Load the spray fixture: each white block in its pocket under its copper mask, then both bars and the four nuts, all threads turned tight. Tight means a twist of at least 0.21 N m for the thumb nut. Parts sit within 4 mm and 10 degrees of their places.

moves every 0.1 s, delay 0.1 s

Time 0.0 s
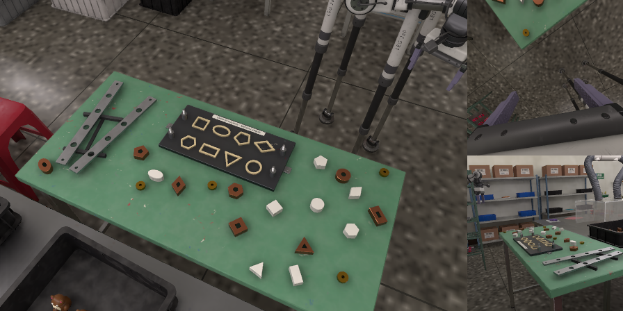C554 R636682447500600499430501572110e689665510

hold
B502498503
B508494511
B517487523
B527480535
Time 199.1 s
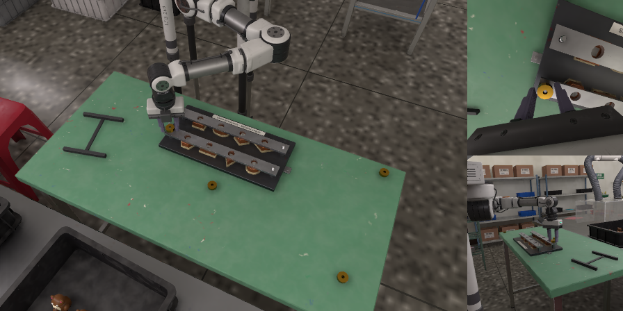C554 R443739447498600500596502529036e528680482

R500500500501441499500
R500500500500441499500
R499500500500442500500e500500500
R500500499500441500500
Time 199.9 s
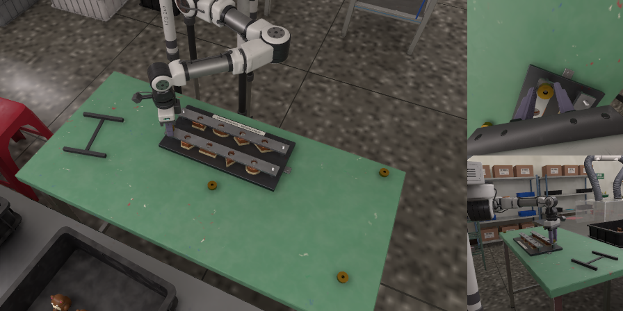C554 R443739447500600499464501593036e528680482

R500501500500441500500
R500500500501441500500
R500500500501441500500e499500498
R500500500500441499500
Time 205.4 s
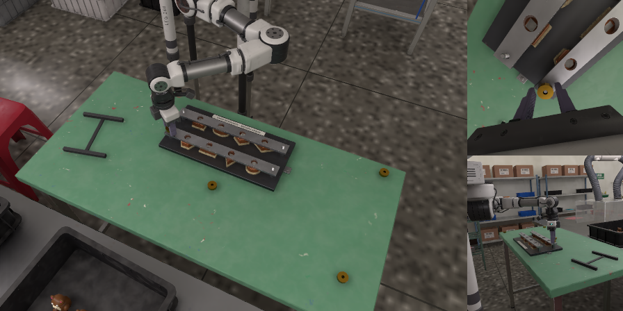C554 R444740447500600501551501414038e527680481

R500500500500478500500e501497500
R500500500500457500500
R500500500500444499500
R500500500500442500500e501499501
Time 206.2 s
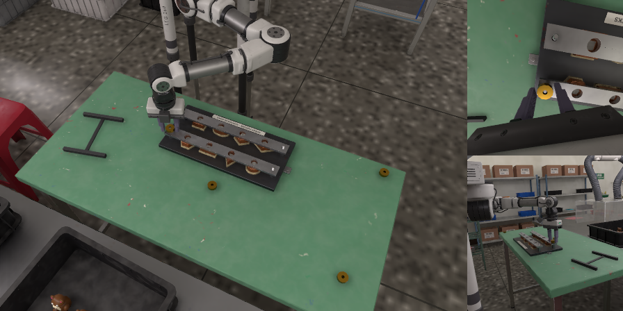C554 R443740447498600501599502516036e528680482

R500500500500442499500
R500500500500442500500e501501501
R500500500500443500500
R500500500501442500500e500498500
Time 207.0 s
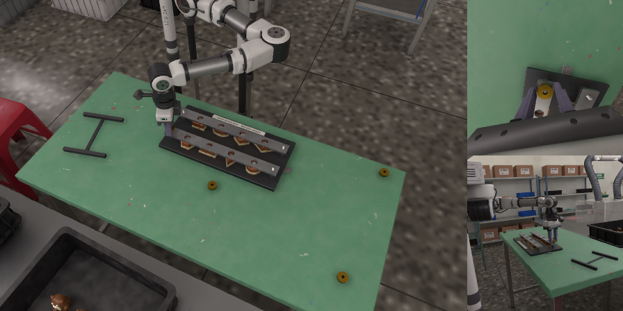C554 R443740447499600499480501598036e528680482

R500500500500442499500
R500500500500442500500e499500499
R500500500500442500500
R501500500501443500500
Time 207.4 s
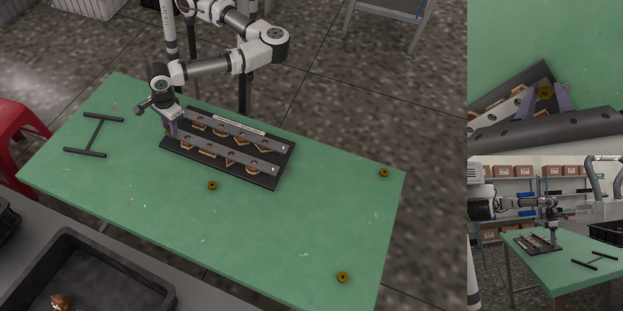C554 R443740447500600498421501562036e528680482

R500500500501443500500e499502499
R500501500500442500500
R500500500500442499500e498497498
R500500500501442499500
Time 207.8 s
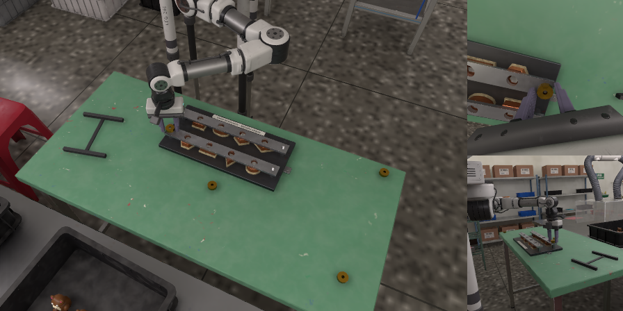C554 R444740447501600499401501486036e527681482

R500500500501443500500
R500500501500446500500e501501501
R500500500500465500500
R500500500500485500500
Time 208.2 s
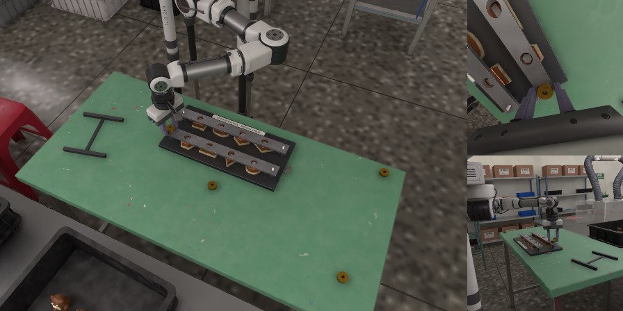C554 R444740447501600501440501420036e527681481

hold
R500500500500500500464
hold
hold
hold
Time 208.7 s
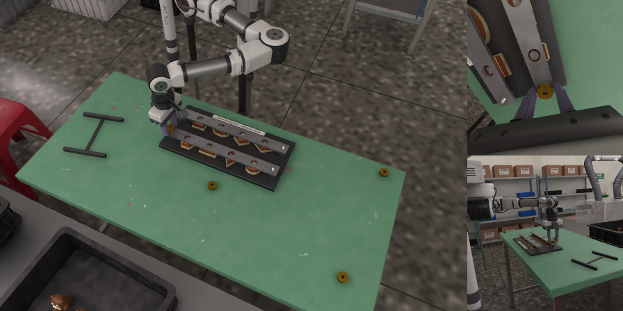C554 R444740447501600501451501413036e527681481

hold
hold
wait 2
R500500500500521500500
R500500500500543500500
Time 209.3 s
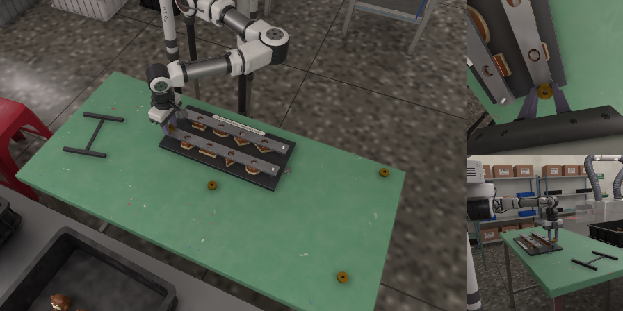C554 R444740447501600501450501413028e527681481

R500500500499554500500e500498500
R500500500499555501500
R500500500500555501500e501497501
R500500500500555501500
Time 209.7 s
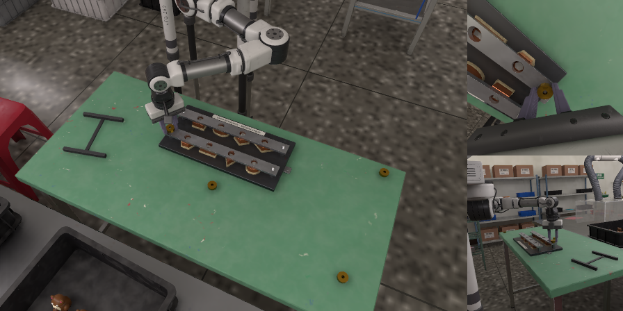C554 R444740447501600499405501470028e527681481

R500500500500554501500
R500500500500554501500e501498501
R499500500500555501500
R499500500500555501500
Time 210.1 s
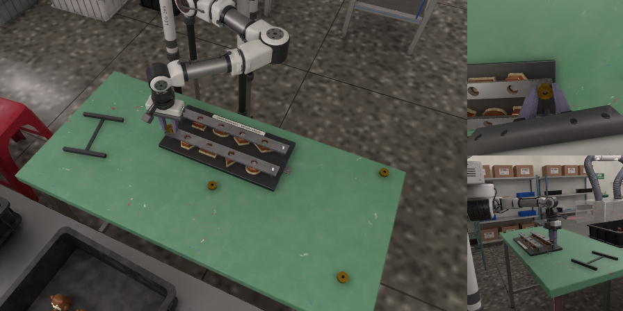C554 R444740447501600499410501544028e527680482

R499500500500555501500e501500501
R499500500500555501500
R499500500500555501500
R499500500500555501500e503501502
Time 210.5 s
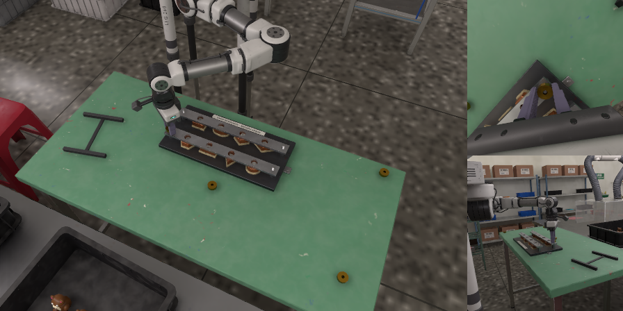C554 R444740447500600499466501594028e528680482

R499500500500555501500
R499500500500555501500e502497501
R499500500500554501500
R499500500500554501500
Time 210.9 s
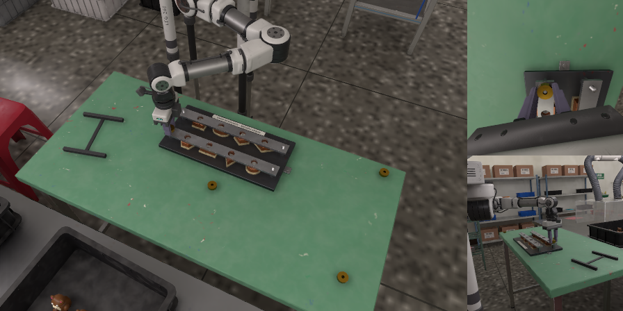C554 R444740447499600500541501591028e528679482

R499500500500555501500e502503501
R499500501500555501500
R499500501500555502500e501498500
R499500501500553502500
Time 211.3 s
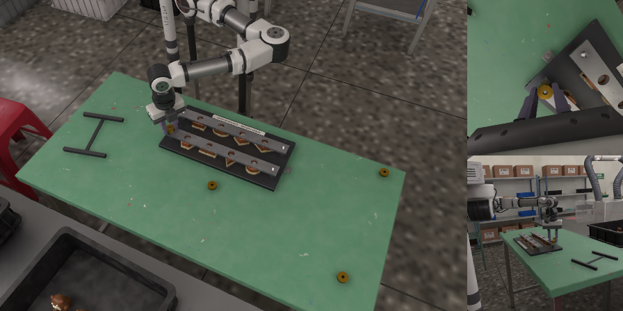C554 R444740447500600501592500538028e528680482

R500500501500545501500
R500500501500534501500
R499500501500525501500
R499500501500519501500e502499501
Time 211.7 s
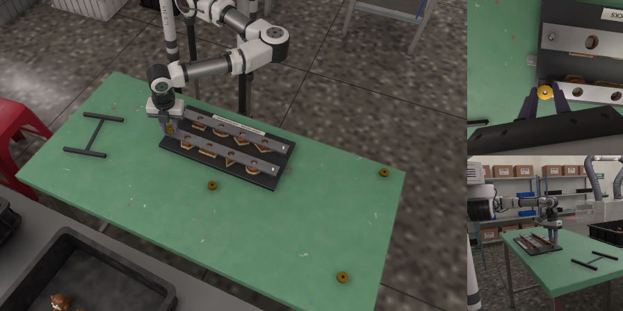C554 R444740447500600501598500482028e527680482

R500500501500515501500
R500500501500512501500
hold
R500500501501503501500
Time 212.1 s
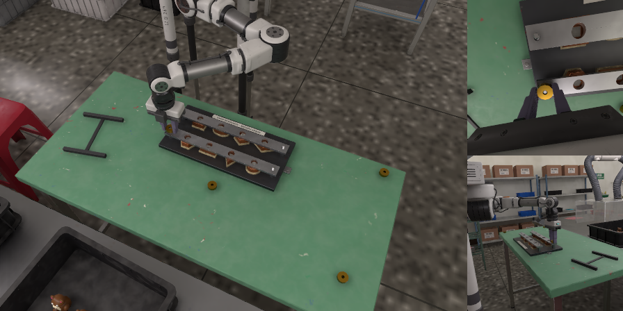C554 R444740447500600501593500463028e527679482

hold
hold
R500500501501504501500
R500500501500507501500
R500500501500506501500
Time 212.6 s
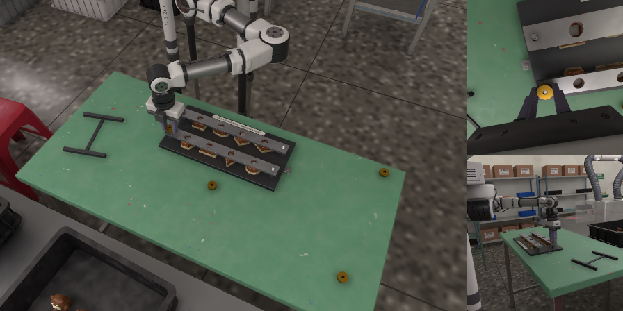C554 R444740447500600501592500461028e527679482

hold
hold
R500500501501501501511
hold
hold
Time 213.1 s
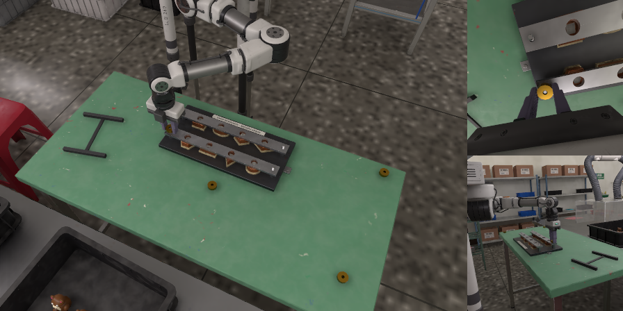C554 R444740447500600501590500457028e527680482

hold
hold
hold
R500493500
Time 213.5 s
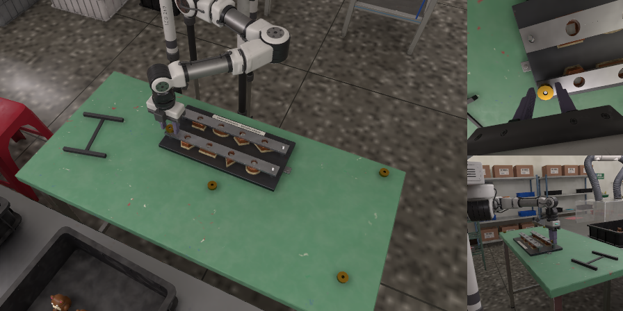C554 R444740447499600501590501456039e528680482

R500487500
R500485500
R500488500
R500493499
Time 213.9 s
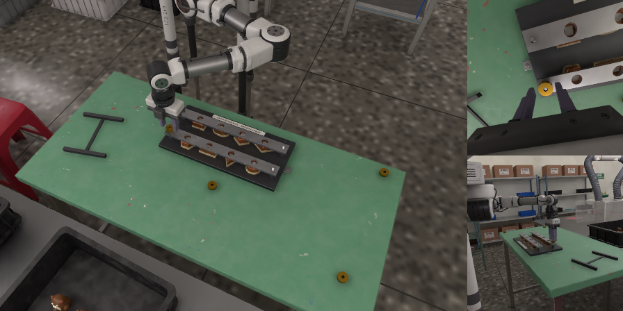C554 R443735447499600501590501456039e528678482

hold
hold
hold
B500501500
B501503500
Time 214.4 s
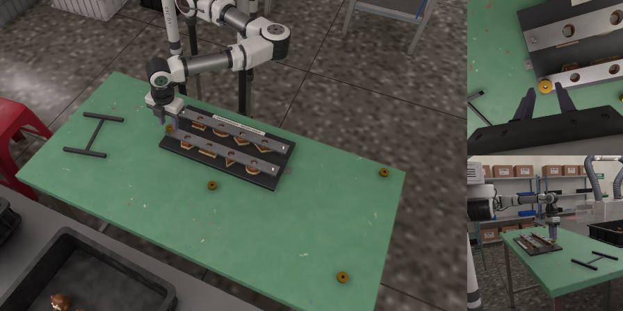C554 R444734447499600501590501456039e528678482

B502507500
B503511500
B504516500
B505520500
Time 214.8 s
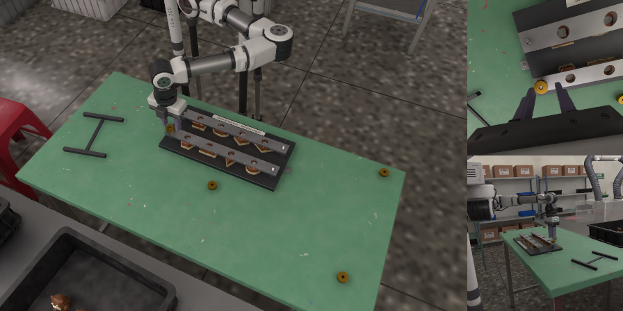C554 R447734445499600501590501456039e531678480

B506523500
B507526500
B507529500
B508533500
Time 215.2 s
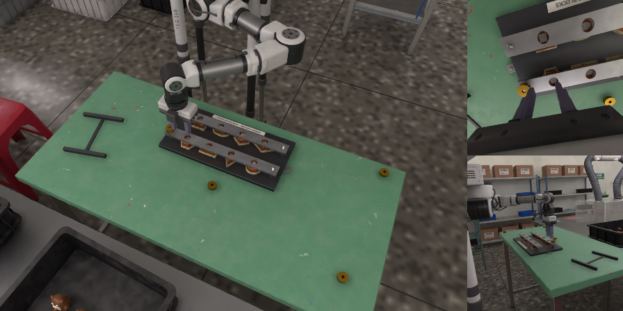C554 R457734441499600501590501456039e541678475

B509536500
B510538500
B510540500
B511542500
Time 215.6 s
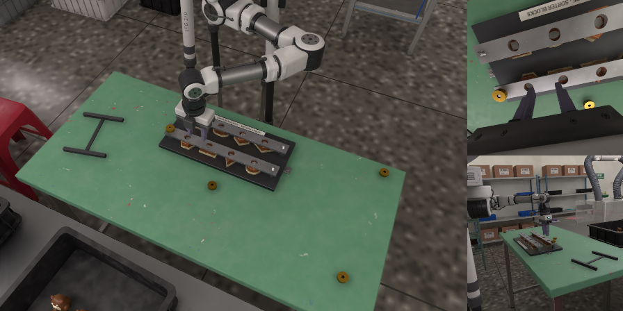C554 R471734434499600501590501456039e555678469

B511544500
B512546500
B512547500
B512548500
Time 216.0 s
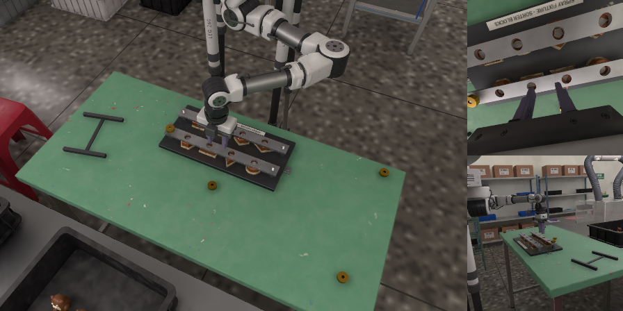C554 R488734426499600501590501456039e572678461

B512548500
B512548500
B512547500
B512547500
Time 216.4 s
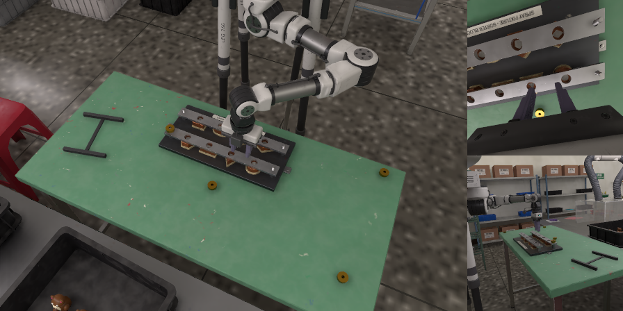C554 R506734417499600501590502456039e591678452

B512546500
B511544500
B511543500
B510541500
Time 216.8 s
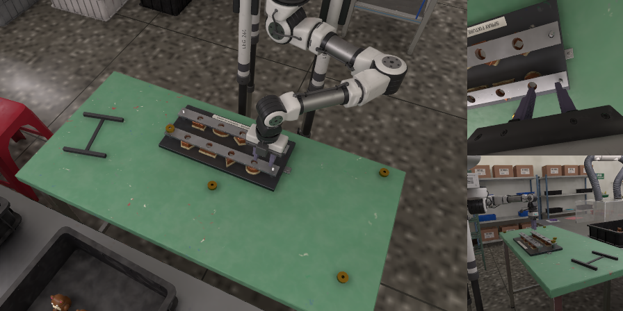C554 R521734410499600502590502456039e603678446

B510539500
B509536500
B509533500
B508530500
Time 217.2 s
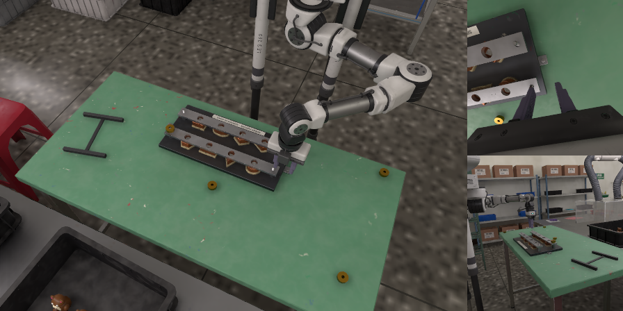C554 R537734403499600501590502456039e621678437

B507527500
B506524500
B505520500
B504516500
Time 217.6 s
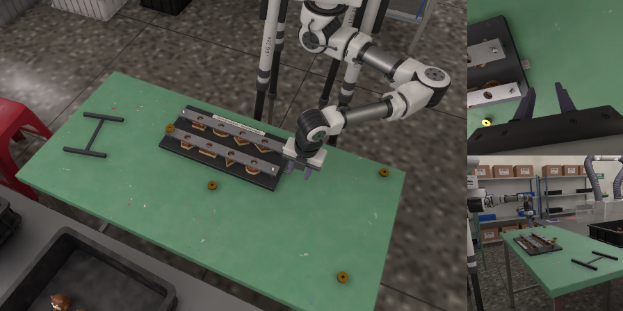C554 R547734398499600501590502456039e631678433

B503512500
B502509500
hold
hold
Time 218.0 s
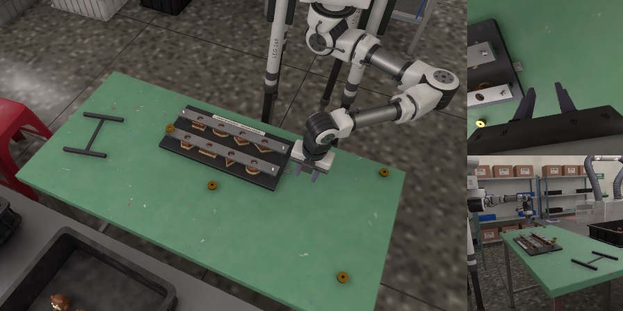C554 R550734397499600502590502456039e634678431

hold
R493492500500495500504
R486484500500490500500
R477483500500485500500
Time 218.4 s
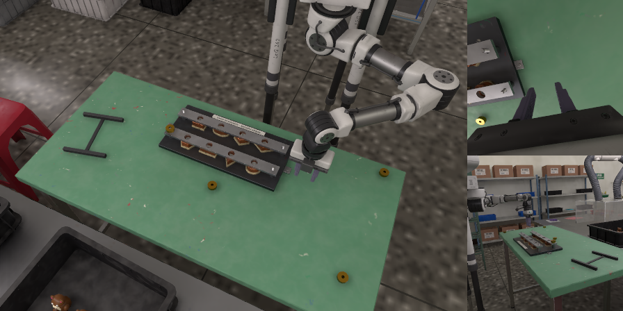C554 R548731397499600501593502462039e632676430

R471489501500482500500
R467493501500481500500e474492479
R467495501500481499500e472490479
R467496501500481499500e474491481
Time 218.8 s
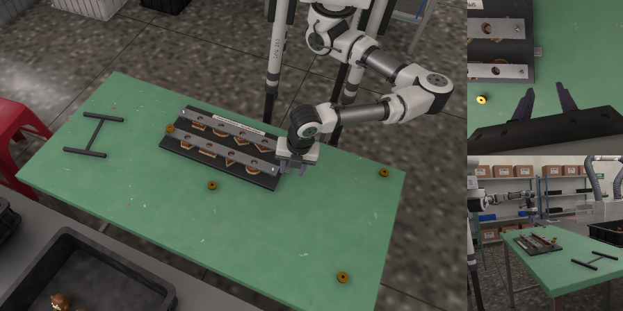C554 R535727397499600501599501487043e623673422

R467498501500480500500e472494482
R467498501500480500500e472495483
R466499501500480500500e471494484
R466499501499481500500e470496485
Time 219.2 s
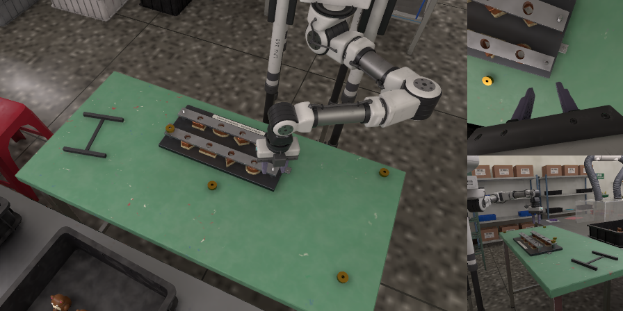C554 R521726398499600501599501515043e611670415

R467500501499481500500e469498486
R467501501500480500500e469498487
R467502501500480500500e468497488
R467502500500480500500e469496490
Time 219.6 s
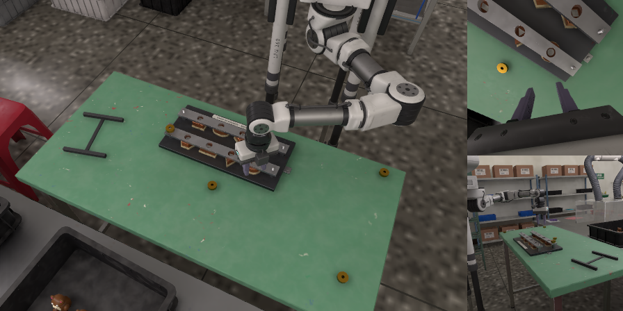C554 R509727398499600500592501539043e602669410

R467503500499481500500
R467505501499481500500
R467507501500481500500
R468509501500480500500
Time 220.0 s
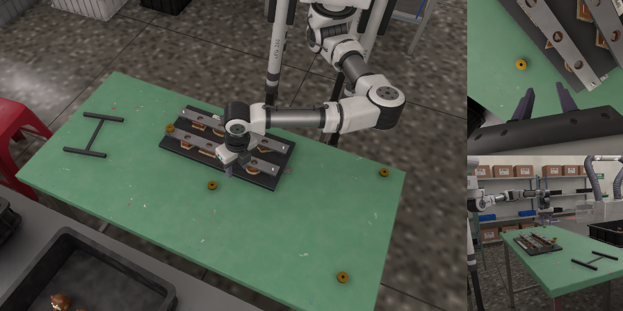C554 R494729399499600499576501565043e585669406

R469511501500480500500e468503495
R471516501500481500500e471502497
R475520501500481500500e472508497
R480525501500483500500e479512498
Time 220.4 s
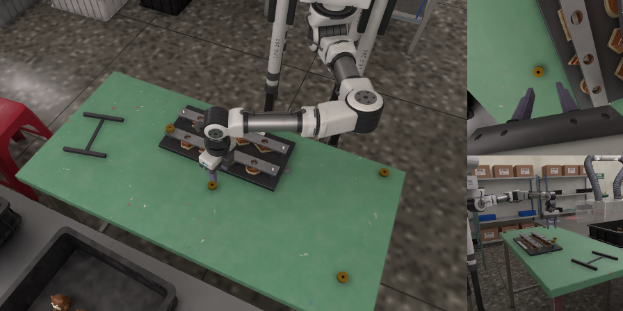C554 R482735399500600499556501583043e573671404

R486526501499485500500
R493525501500491500500
R497518500
R500511500500500500500
